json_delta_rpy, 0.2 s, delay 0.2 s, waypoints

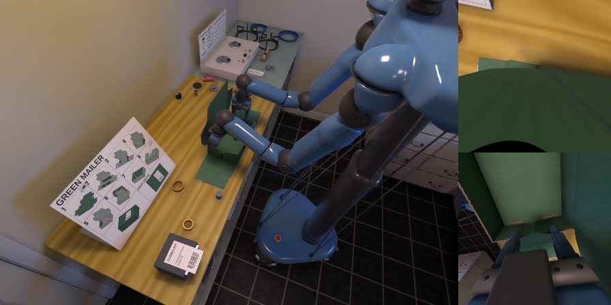R 531 -128 85, 1 0 -100, 100 2 1, 66. L 569 136 88, 28 1 -96, 3 -100 0, 0. Base. Camera 208 802 1003, 23 -57 -79, -91 -41 3

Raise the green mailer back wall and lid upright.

{"right": {"position": {"x": -0.4, "y": -0.4, "z": -16.1}, "rotation": {"roll": 0.1, "pitch": 0.1, "yaw": -0.1}, "grip": 0.73}, "left": {"position": {"x": -8.9, "y": 38.0, "z": 9.4}, "rotation": {"roll": 0.0, "pitch": -0.3, "yaw": 0.1}}, "base": {"forward": 0.0, "left": 0.2, "turn_left": 0.0}}
